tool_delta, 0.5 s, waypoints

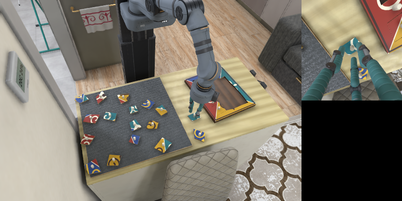R 225 870 568, 0 100 0, 84 0 55, 34. Base. Camera 921, 0 81 59, 100 0 0

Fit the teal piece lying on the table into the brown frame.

R500500524500500500482 B500501500
